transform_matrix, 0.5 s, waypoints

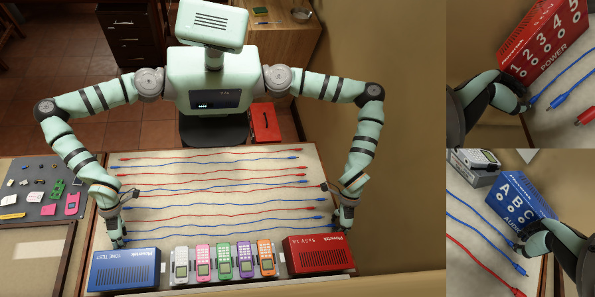R 539 -334 36, 0 0 -100, 100 -1 0, 19, tips 14 38 103, 18 69 105, 3 69 105. L 558 403 33, 0 0 -100, -100 0 0, 18, tips 12 -24 104, 20 -55 105, 5 -55 105. Base. Camera 725 -45 892, -51 7 -86, 8 100 4
right matrix: 0.011 1.000 -0.001 0.539 1.000 -0.011 -0.001 -0.334 -0.001 -0.001 -1.000 0.036; gripper: 0.019; thumb: 0.014 0.038 0.103; index: 0.018 0.069 0.105; middle: 0.003 0.069 0.105
left matrix: -0.001 -1.000 -0.002 0.558 -1.000 0.001 -0.002 0.403 0.002 0.002 -1.000 0.033; gripper: 0.018; thumb: 0.012 -0.024 0.104; index: 0.020 -0.055 0.105; middle: 0.005 -0.055 0.105
base: 0.000 0.000 0.000

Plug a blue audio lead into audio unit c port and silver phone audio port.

right matrix: 0.012 1.000 0.000 0.539 1.000 -0.012 -0.001 -0.335 -0.001 0.000 -1.000 0.012; index: 0.018 0.070 0.105; middle: 0.003 0.070 0.105
left matrix: 0.000 -1.000 0.000 0.556 -1.000 0.000 0.004 0.403 -0.004 0.000 -1.000 0.012; gripper: 0.017; thumb: 0.013 -0.024 0.104
